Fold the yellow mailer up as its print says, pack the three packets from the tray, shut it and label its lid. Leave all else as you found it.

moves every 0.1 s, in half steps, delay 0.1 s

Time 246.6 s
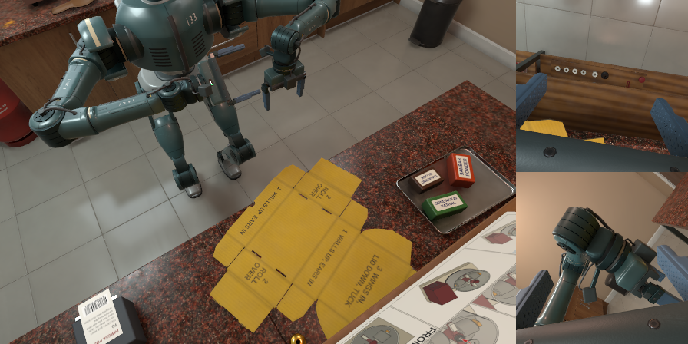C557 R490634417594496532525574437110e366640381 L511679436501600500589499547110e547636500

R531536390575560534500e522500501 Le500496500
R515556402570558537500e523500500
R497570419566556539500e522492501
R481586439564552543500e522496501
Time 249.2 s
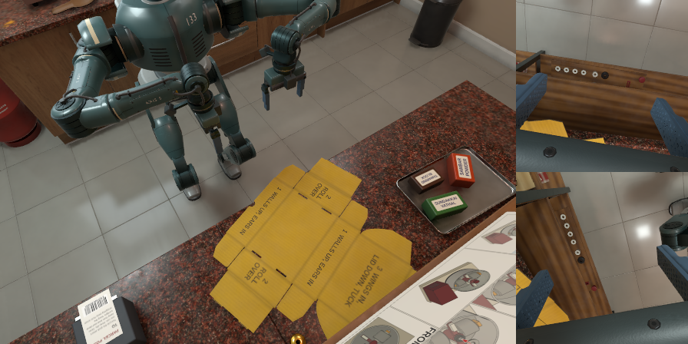C557 R455679399502600496454504589110e382634382 L511680436501600500589499547110e547636500

B511489513
B516483518
B521479523
B526475528
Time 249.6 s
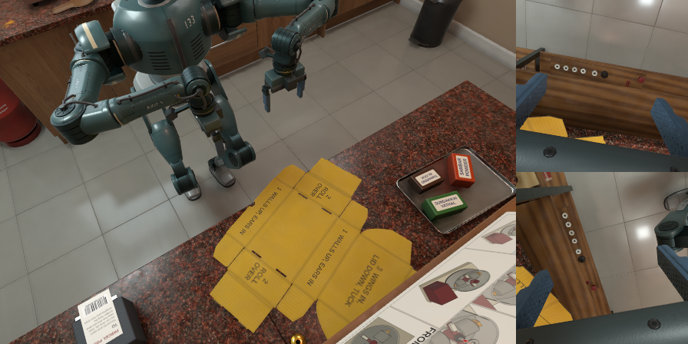C557 R457679394502600496450504586110e385634372 L511679433501600500586499550110e544636498

B529472532
B532469535
B534467538
B536465539
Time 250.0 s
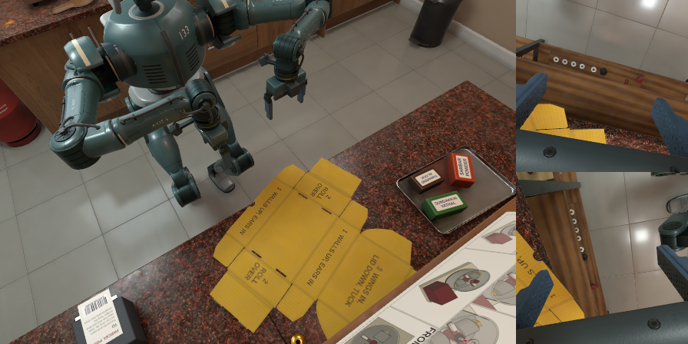C557 R461679383502600497443504582110e391634357 L512679426501600500582499557110e540636495

B537464540
B536465540
B536466540
B534468538
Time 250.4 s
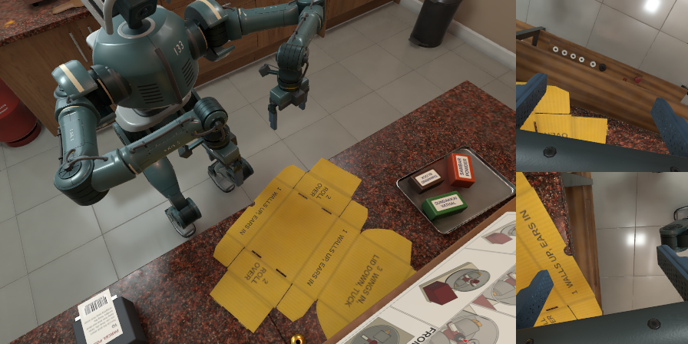C557 R470679366503600497432504573110e406634328 L515680416501600500573499568110e532636487

B532470535
B528472531
B525475527
B521479523
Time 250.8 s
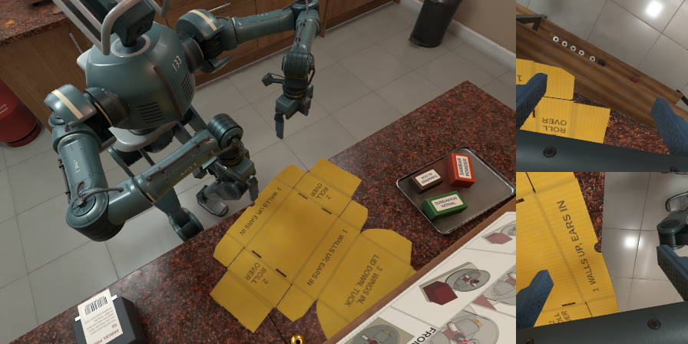C557 R477679356503600497426504567110e415634315 L517680410501600500567499575110e528636483

B516484519
B511489513
B506494507
hold
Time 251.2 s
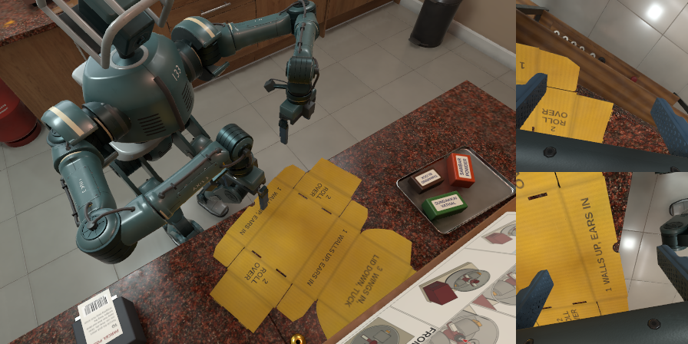C557 R483679349503600498422504562110e423634304 L519680406501600501562499578110e526636479

hold
R501526502500500500487 L505510455
R502552499500500500473 L512520408
R502564496 L514524388
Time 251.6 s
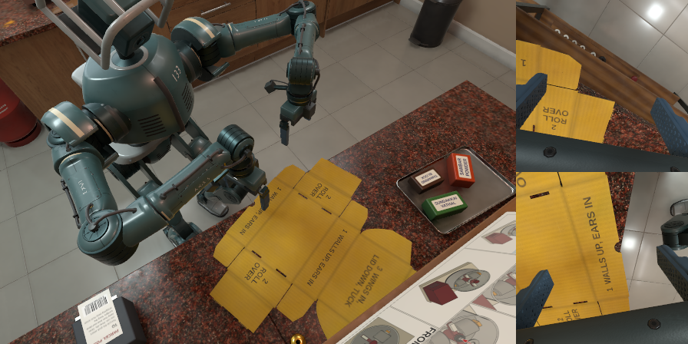C557 R483683350503600498422504562101e423637304 L520681399500600500562499579110e528636470

R502560499500502500474 L513522391
R503560501 L513522391
R503558501 L512524389498502501497
R502536499 L514524388e483504396
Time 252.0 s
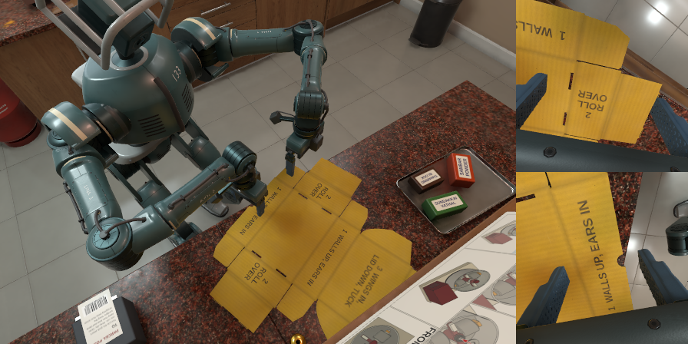C557 R484695349503600498422504563070e424642304 L523685379500600501562499579110e529637452

L515524390e475504398
R500500500 L515522390e465506397
Re500498500 L512528394
L510546414
